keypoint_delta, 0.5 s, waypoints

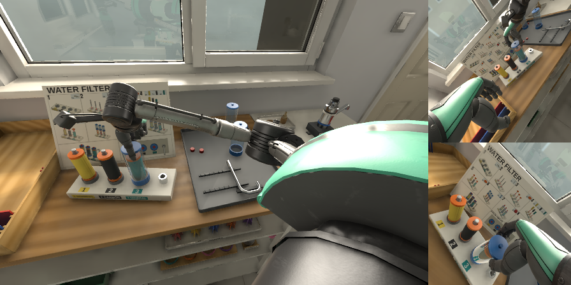R -223 367 395, -1 100 -1, -39 0 92, 50, tips 15 14 124, 24 79 125, 6 78 125, -10 41 57, -22 41 52. L -439 280 129, 1 100 0, -16 0 -99, 50, tips 15 -14 124, 21 -79 125, 4 -79 125, -12 -80 122, -27 -82 109. Base. Head -45 37. Camera 541, 3 64 77, 100 -5 0

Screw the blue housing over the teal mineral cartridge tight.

R498500498535501513471500492t501494500i500506500m500507500r500500502l500499502 L500500500499500495500499504t500500500i500500500m500499500l500499500 B500500500
